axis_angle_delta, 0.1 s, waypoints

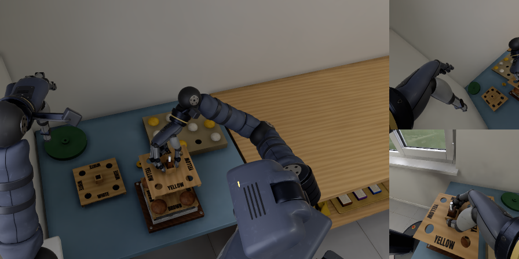R 429 -117 223, -50 30 -81, 53 85 -1, 27, tips 15 24 125, 24 66 126, 7 66 125, -10 43 56, -22 42 51. L 550 140 594, 24 -24 -94, -67 67 -34, 96, tips 15 12 123, 21 -106 124, 4 -106 125, -13 -107 122, -28 -104 102. Base. Camera -2 390 1199, 36 -53 -77, -78 -63 7

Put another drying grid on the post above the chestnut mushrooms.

right position: 0.0 0.0 -0.8; rotation: 0.07 -0.01 1.00 0.4; gripper: 1.3; thumb: 0.4 2.7 -0.8; index: -0.2 -1.4 -0.4; middle: -0.1 -1.1 -0.4; ring: 0.0 0.0 0.0; little: 0.1 -0.1 0.1
left position: 0.0 0.1 0.0; rotation: -0.96 -0.27 -0.01 0.3
